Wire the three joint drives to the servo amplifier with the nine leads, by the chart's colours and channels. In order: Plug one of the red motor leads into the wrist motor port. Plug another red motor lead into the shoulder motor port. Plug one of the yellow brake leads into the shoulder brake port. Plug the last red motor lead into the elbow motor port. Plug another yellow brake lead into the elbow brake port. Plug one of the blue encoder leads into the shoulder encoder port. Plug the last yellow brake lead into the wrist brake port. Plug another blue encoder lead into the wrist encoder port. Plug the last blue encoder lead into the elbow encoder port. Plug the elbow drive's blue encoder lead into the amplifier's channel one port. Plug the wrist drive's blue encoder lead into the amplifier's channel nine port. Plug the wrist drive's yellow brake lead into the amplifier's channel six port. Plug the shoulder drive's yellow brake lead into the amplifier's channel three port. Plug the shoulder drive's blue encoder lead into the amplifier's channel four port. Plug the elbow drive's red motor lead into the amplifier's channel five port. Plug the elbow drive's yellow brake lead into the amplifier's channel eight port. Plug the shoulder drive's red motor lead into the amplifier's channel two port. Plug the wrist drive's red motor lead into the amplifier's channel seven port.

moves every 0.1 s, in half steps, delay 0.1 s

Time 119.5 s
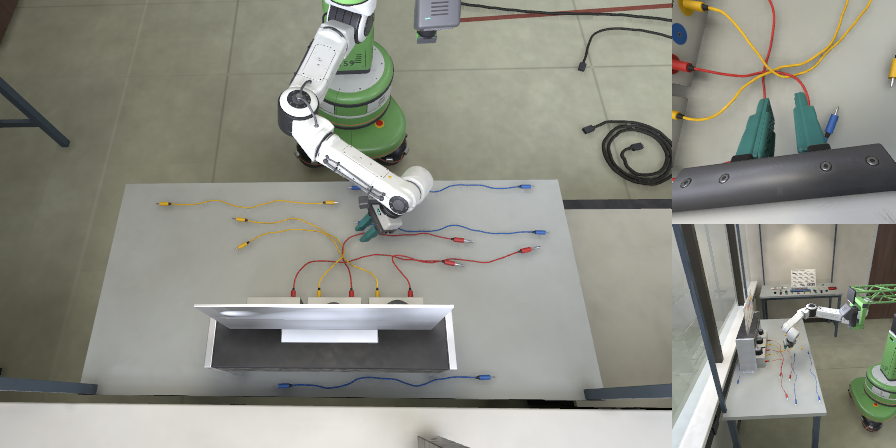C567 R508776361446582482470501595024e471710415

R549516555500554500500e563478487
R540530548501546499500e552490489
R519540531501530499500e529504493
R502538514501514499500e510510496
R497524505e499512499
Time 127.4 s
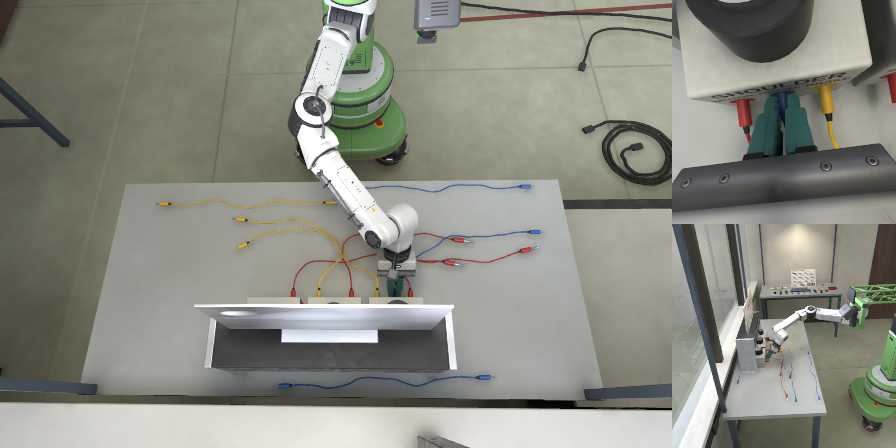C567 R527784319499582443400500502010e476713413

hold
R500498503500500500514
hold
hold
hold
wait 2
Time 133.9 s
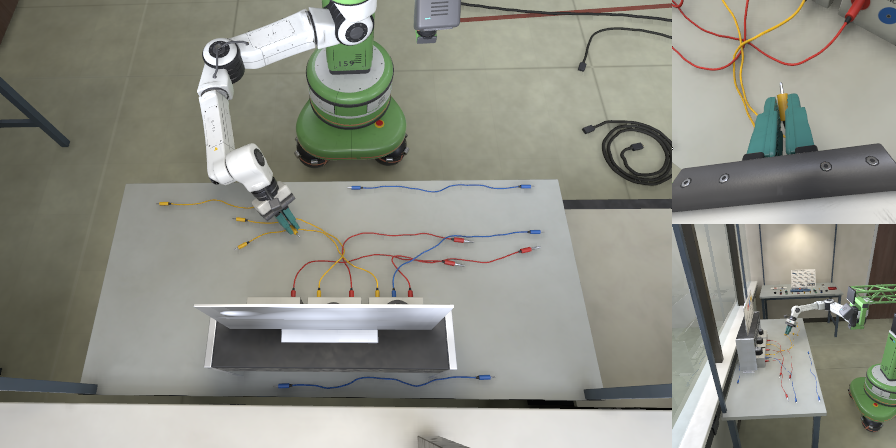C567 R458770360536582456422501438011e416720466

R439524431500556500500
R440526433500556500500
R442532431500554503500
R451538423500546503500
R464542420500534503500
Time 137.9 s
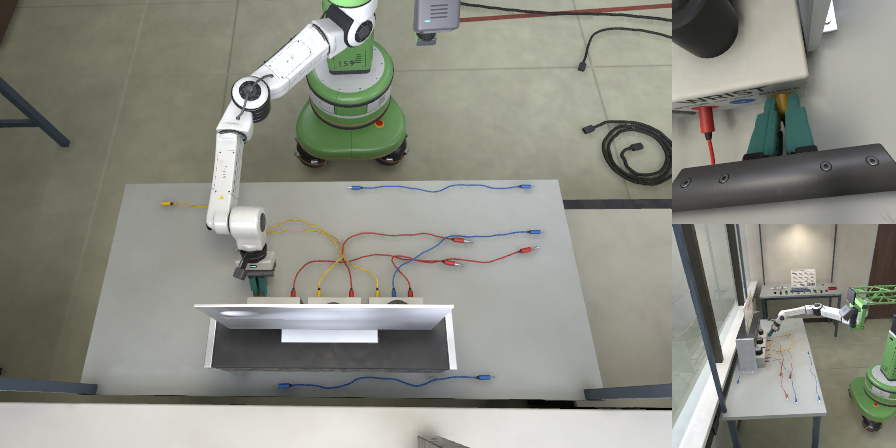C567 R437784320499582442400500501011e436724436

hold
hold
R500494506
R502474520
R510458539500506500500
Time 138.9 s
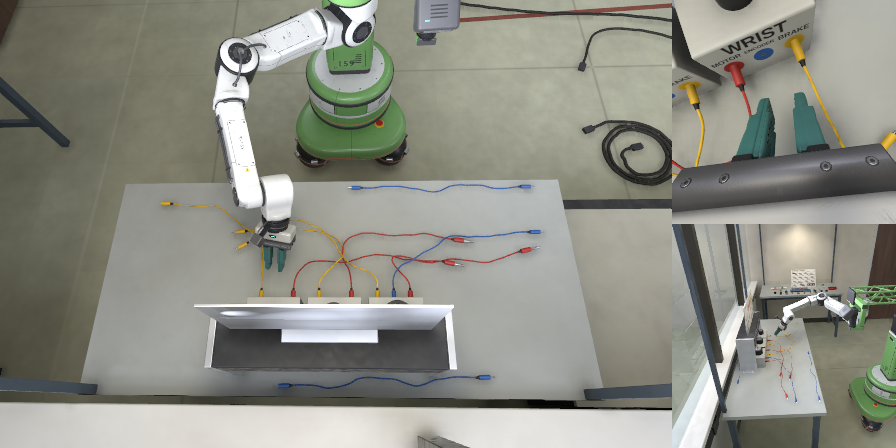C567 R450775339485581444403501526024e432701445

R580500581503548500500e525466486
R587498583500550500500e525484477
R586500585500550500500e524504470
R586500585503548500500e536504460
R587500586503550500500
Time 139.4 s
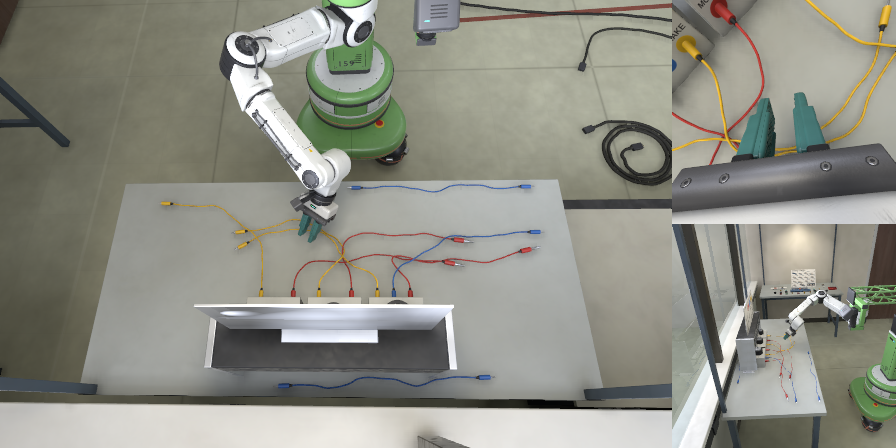C567 R471775361464582455423501564024e437693441

R590500586501550501500
R590500586501550501500
R588500588501550499500
R588500588501550499500
R591500588503548500500e577508451
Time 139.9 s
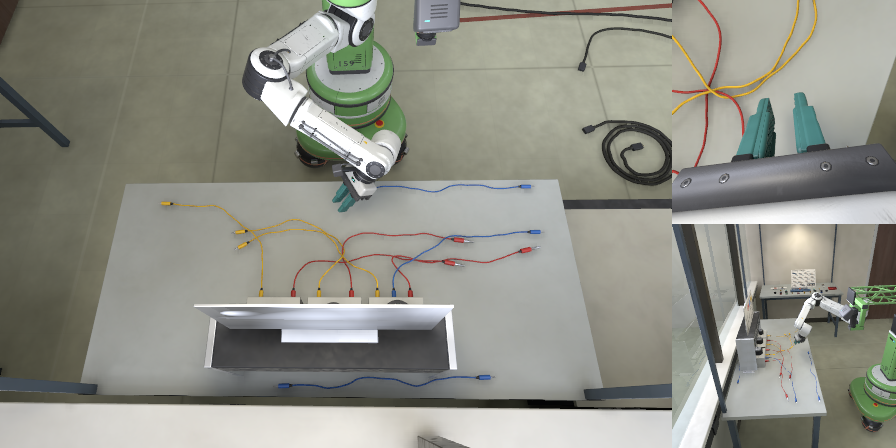C567 R493775385448582476459501591024e452693429

R591502588503548500500e579508454
R580514581501546501500
R566530572503540500500e562530464
R540540548501526499500e545512479
R514540522501512499500
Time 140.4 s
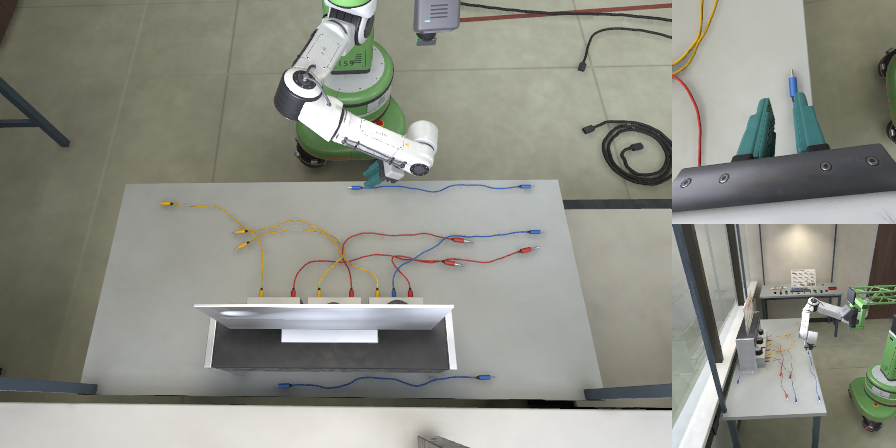C567 R513780405443582498497500600024e471698418

R502526506
hold
R500500500500500500500
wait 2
R490506501
R479514500500502500500
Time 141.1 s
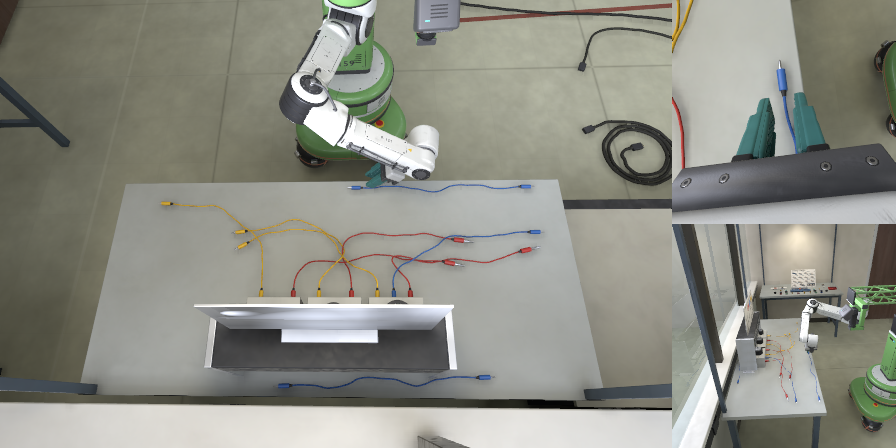C567 R514784407443582500500500600024e474700416

R467522499
R463528501500502500500
R467530502500502500500
R476528500499502501500
R486522499
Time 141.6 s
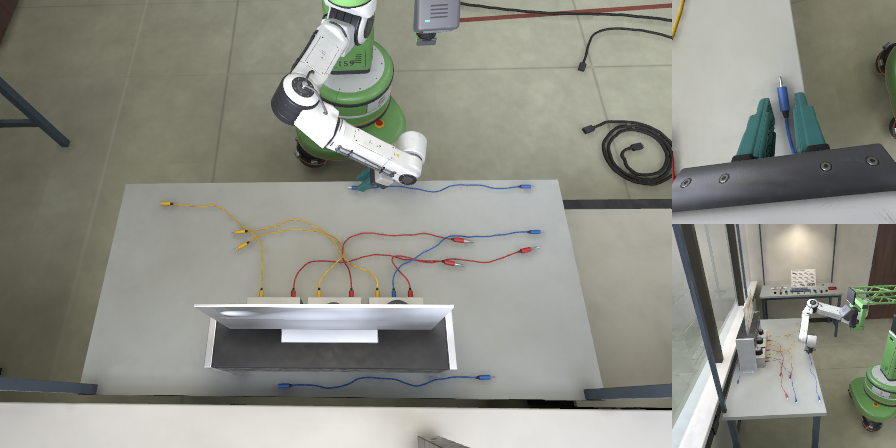C567 R507790407443582501502500600024e468702417

R492516499
hold
hold
R499502501500500500476
hold
hold
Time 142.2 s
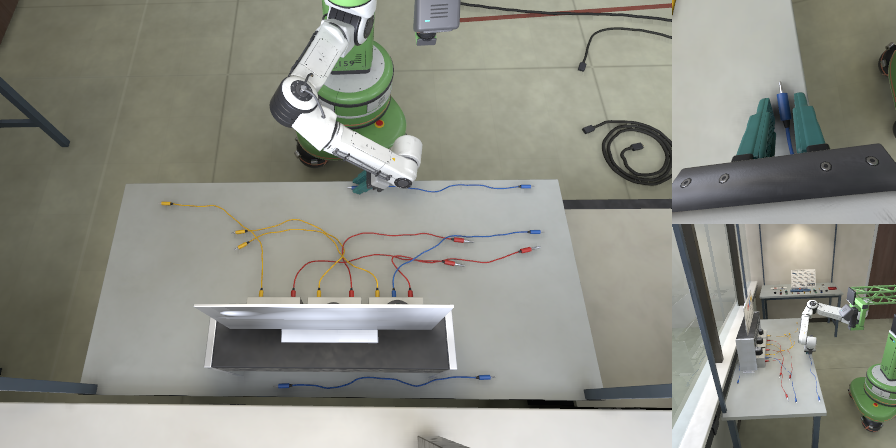C567 R504794407443582501502500600023e467704417

hold
hold
hold
hold
hold
R497474497500498500500
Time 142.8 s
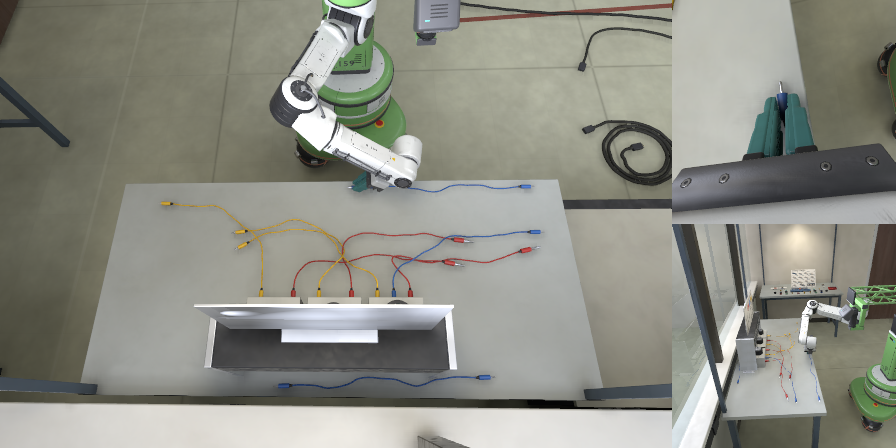C567 R504794407443582501502500600010e467704417

R491444490500494500500
R471428464500478500500
R447430437500460500500
R433436421500450500500e434456553
R429444414500444500500e416490556
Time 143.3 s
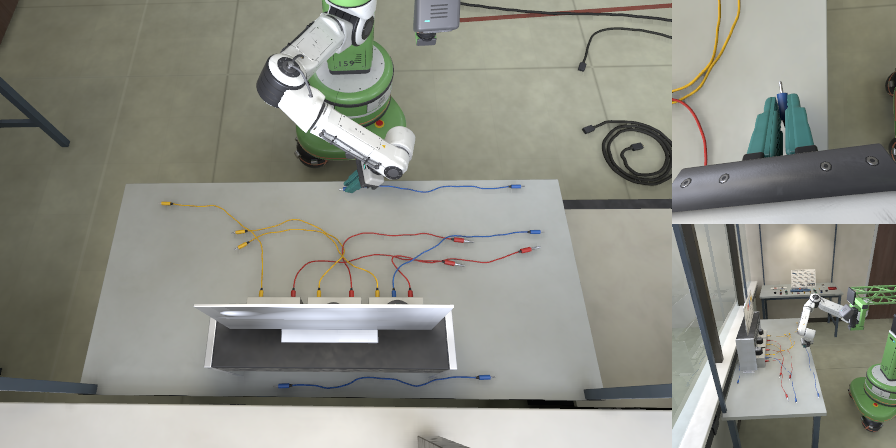C567 R498781399443582492486500599010e461693423

R426452411499442501500e417504557
R428460409499442501500e417516560
R429470411497442500500e425518561
R429482411497442500500
R429494411497442500500
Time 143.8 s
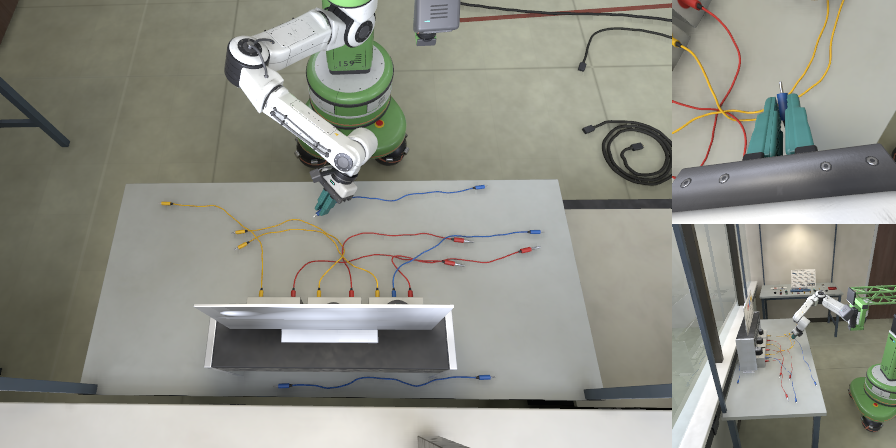C567 R477769373457582463435500576010e440694439

R430508412500442500500
R432520414499442499500
R432528414499442499500
R434534417499444499500
R438536418497446500500
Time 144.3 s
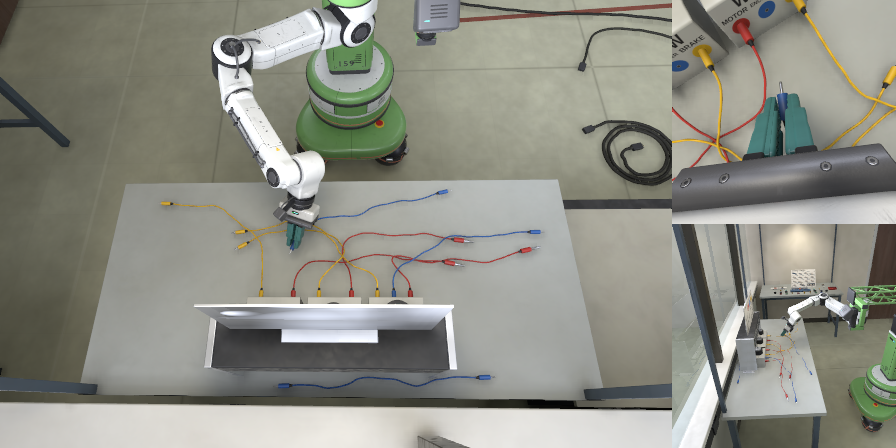C567 R458772350481582446405499532010e428703449

R450540416497456500500
R464544414499468499500
R480540427499480499500
R492530448
R500518470
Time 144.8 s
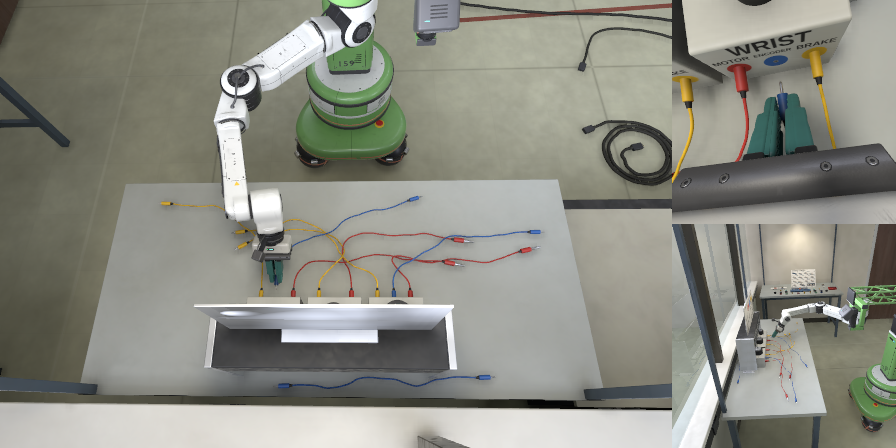C567 R448782329499582443400500502010e429722444

hold
hold
hold
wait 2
R503500500
hold
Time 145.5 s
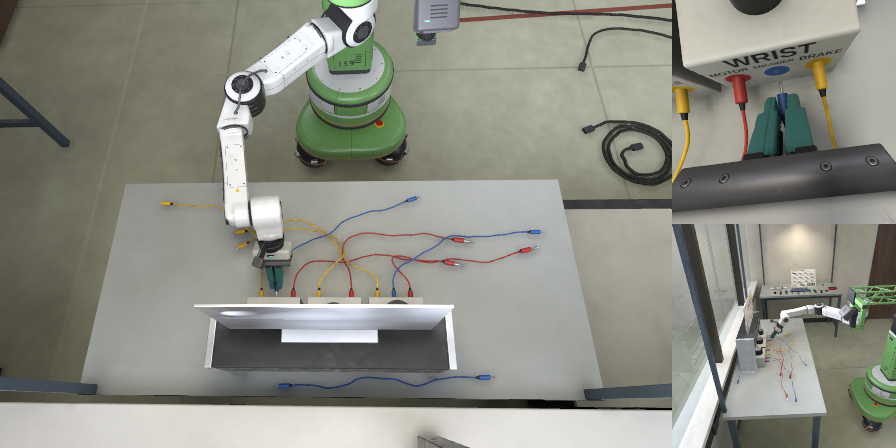C567 R448784327499582442400500502010e432724441

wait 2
R501498499
R500500494
R502500490501498501500
R501500489
R501500489
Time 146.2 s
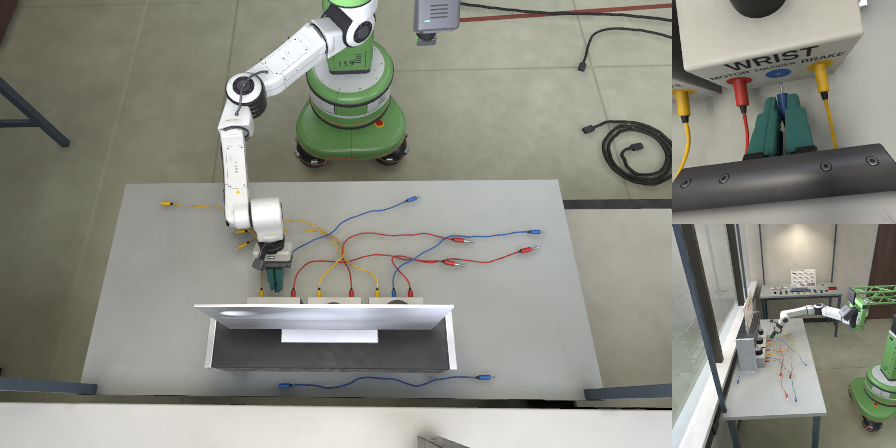C567 R448784326499582443400500502010e433725440

R501500489
R501498489
R499498490
R501498492
R501498492
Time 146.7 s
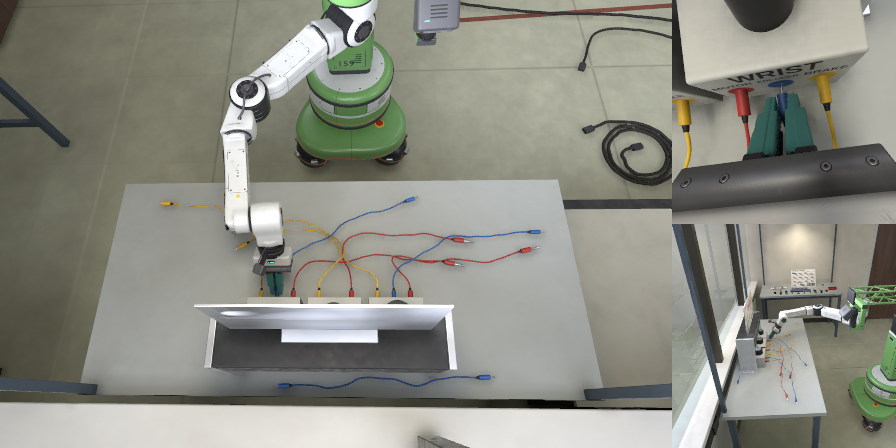C567 R448784323499582443400500501010e435725437

R501498489
R501500489
R501500486
R501500483497500500500
R501498483
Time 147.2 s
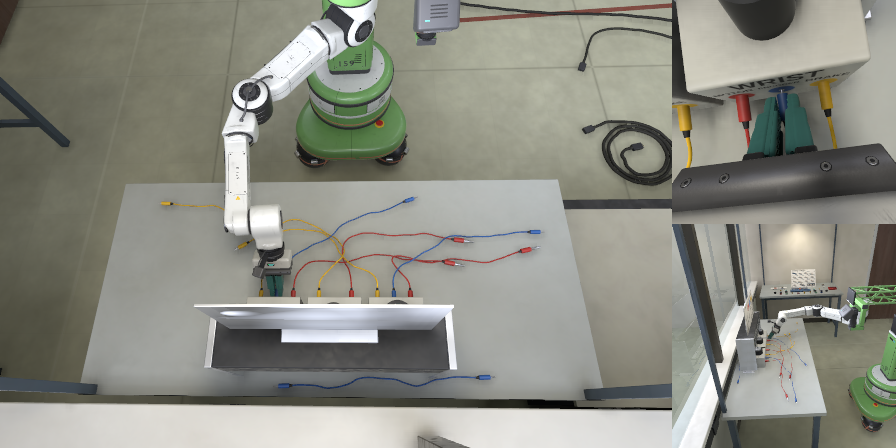C567 R448784321499583444400500501010e437726435

hold
hold
R500498497
R501498501
hold
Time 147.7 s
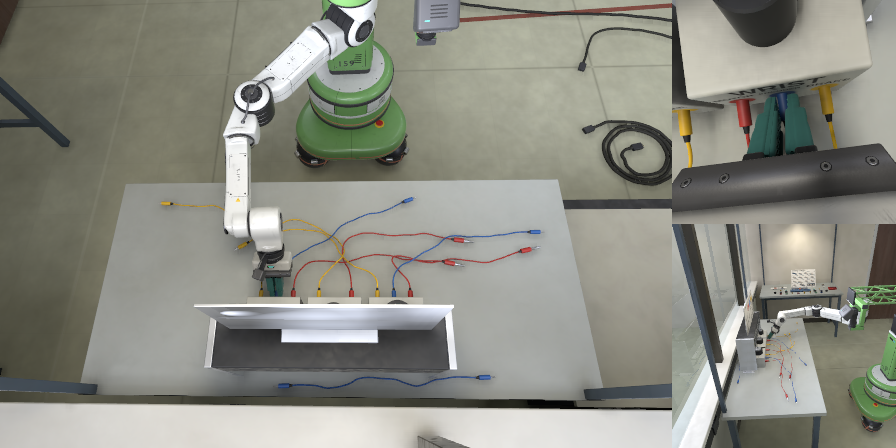C567 R448784320499583444400500501010e438726435

R501498501
hold
hold
R501498501500500500514
hold
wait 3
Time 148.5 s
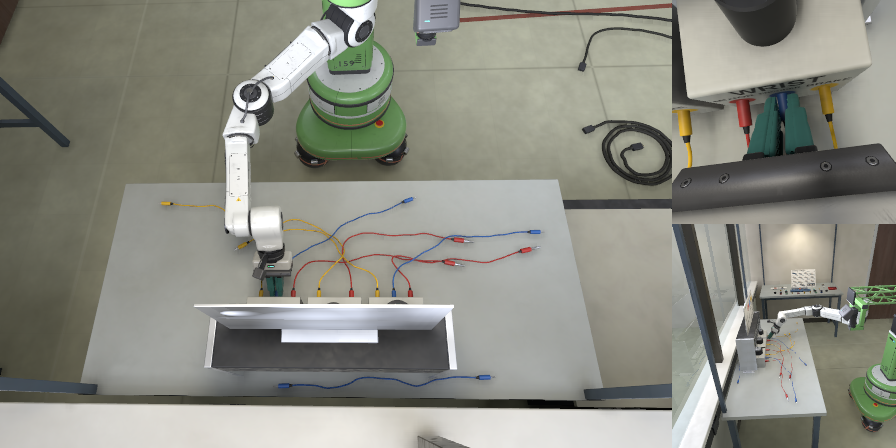C567 R449784320499582443400499502014e437726435

hold
R501492507
R503472521
R516456536500506500500
R547452547500520500500
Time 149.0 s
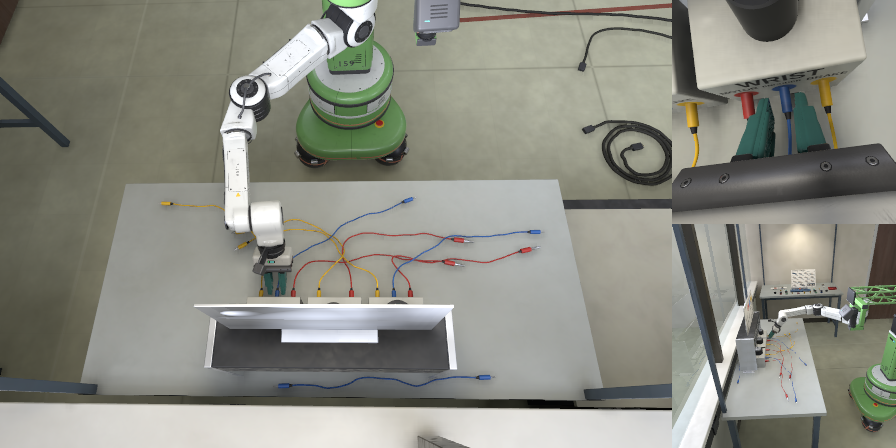C567 R449780323498582443400499502024e435724437

R578464551500532500500
R596476551501540499500
R603486547501544499500
R606490545500544500500
R606490545501544501500
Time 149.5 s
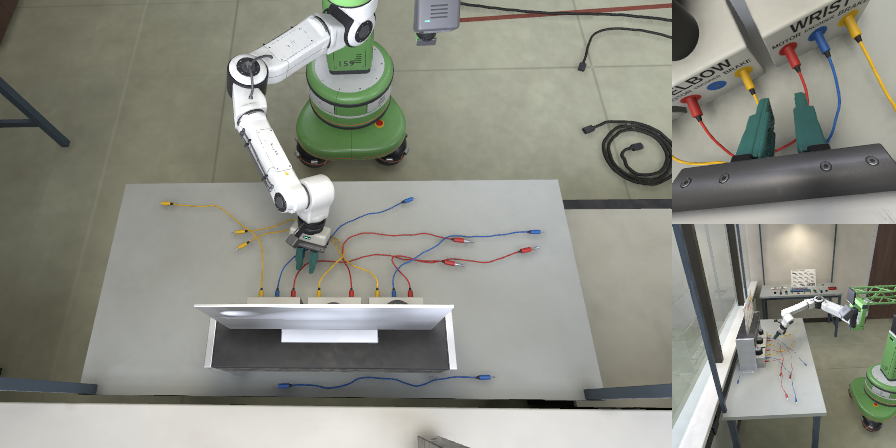C567 R471773337481582446406500534024e438706437

R606490545501544501500
R608490546500546500500
R608488546500546500500
R608488546503544500500
R601490544503540500500
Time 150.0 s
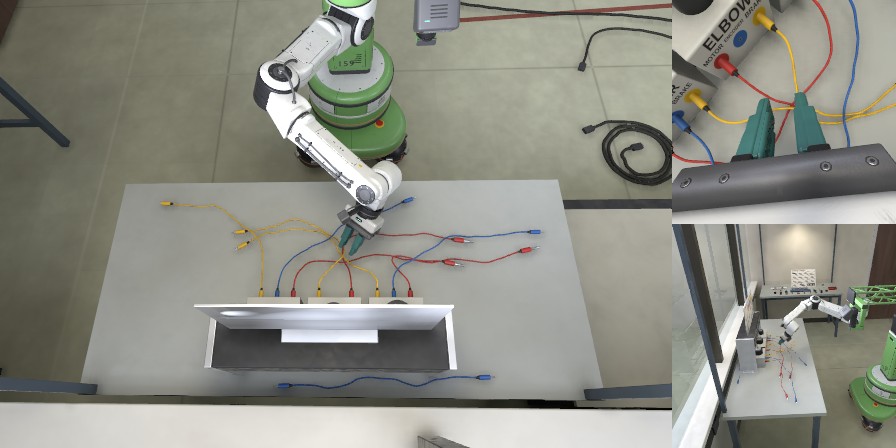C567 R499770349461582458427500568024e457698424

R587492538500534500500
R564494527500526500500
R540496518501516501500
R516498509501508501500
R505500503
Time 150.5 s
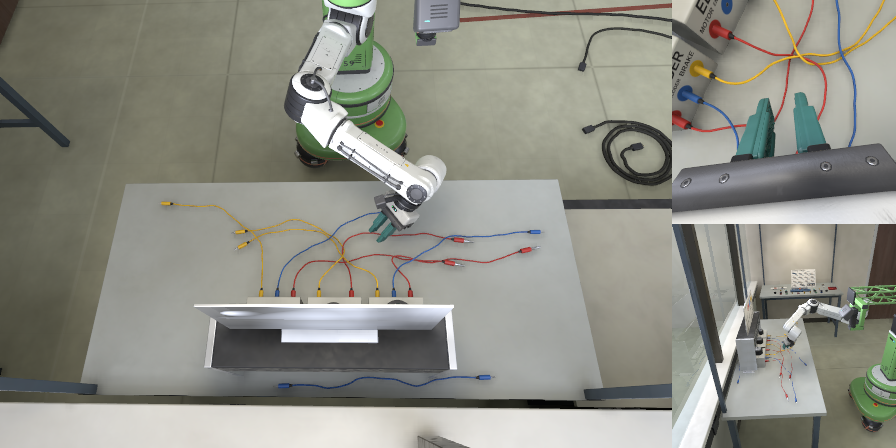C567 R517768357451582469446500584024e476699416

hold
hold
B501501500
B504505500
B509511500
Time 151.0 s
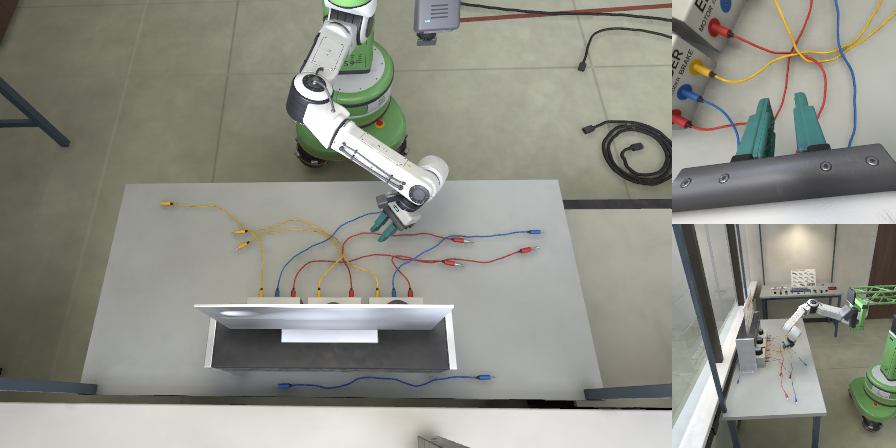C567 R518769356451582469446500584024e477699415

B514518499
B519524499
B524529500
B528534499
B531539499
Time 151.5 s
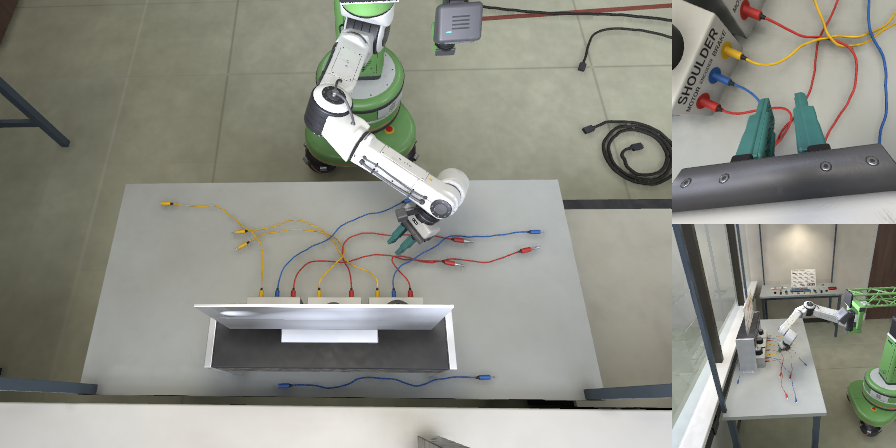C567 R530769346451582469446500584024e488699406

B533543499
B535545499
B537546499
B538547499
B537546500
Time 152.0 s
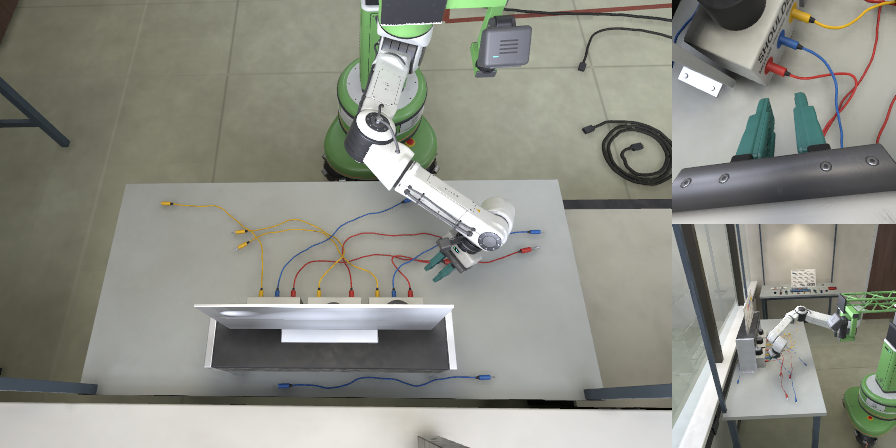C567 R553769327451582469446500584024e511699388

B535544500
B534542499
B531539499
B527534499
B523529499
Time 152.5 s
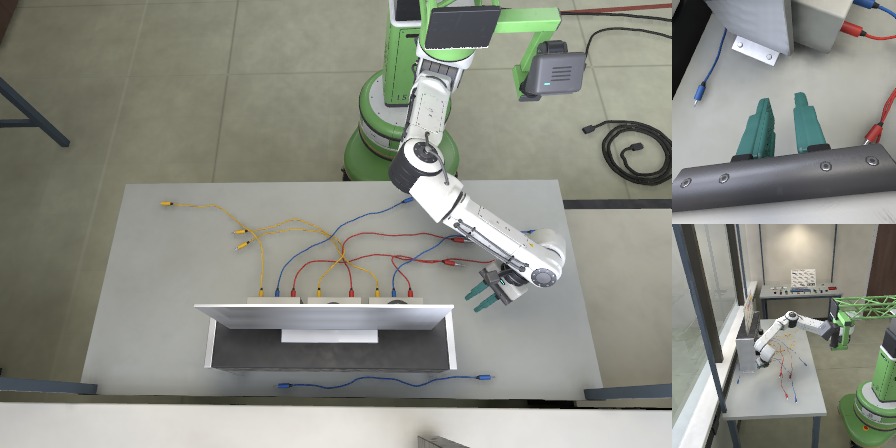C567 R576769308451582470447499585024e535699369

B519524500
B514517500
B508510500
hold
hold
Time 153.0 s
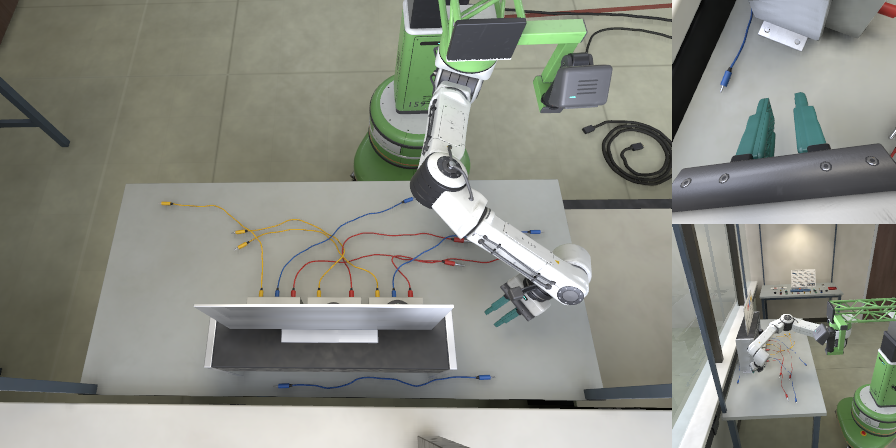C567 R586769301451582470447499585024e546699359

hold
hold
hold
R500500497500500500505
R502506475
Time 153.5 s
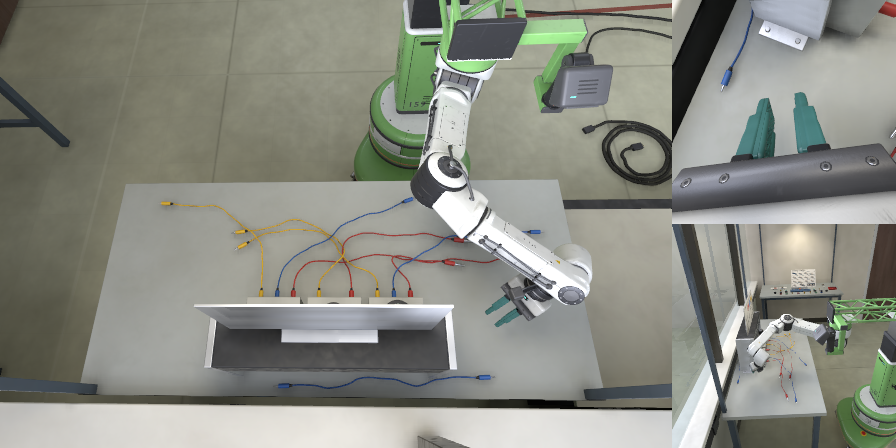C567 R586769301451582470447500585024e546699359

R502514448500500500514
R503524419
R503532401499498499518
R503542401
R501546414
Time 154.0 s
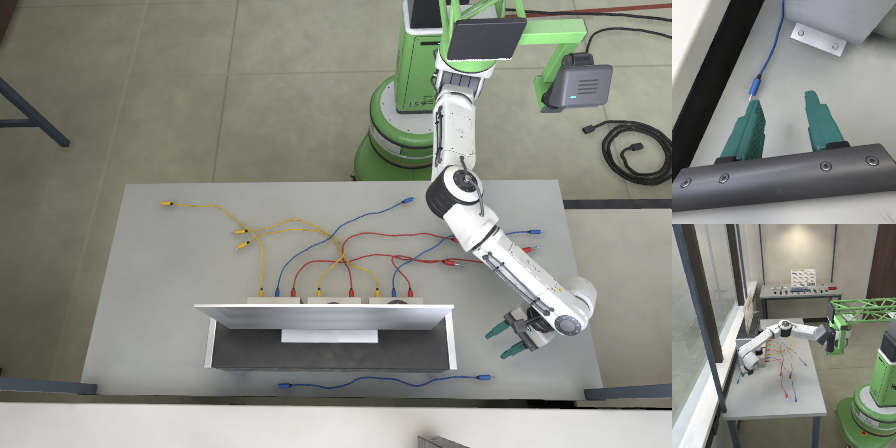C567 R586775282452582470446500584045e555706356

R502544439
R501536465
R500520484
hold
hold
